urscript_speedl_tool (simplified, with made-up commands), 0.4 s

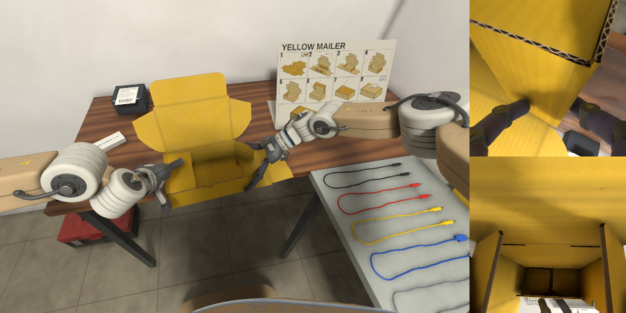R 19 527 398, -78 61 -15, 19 0 -98, 126, tips 0 -83 140, 0 81 141. L -186 477 356, 7 68 73, -85 42 -31, 39, tips 0 29 146, 0 -26 146. Base. Camera 1411, 0 76 64, 100 0 0

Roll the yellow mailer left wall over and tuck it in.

right: speedl(in_tool([0.000, 0.000, 0.000, 0.00, 0.00, 0.00]), a=5)
right: rq_move(0)
right: set_thumb([0.000, 0.000, 0.000])
right: set_index([0.000, 0.000, 0.000])
left: speedl(in_tool([0.025, 0.013, 0.038, -0.38, -0.07, 0.54]), a=5)
left: rq_move(200)
left: set_thumb([0.000, -0.013, -0.004])
left: set_index([0.000, 0.015, -0.004])
set_base([0.000, 0.000, 0.000])
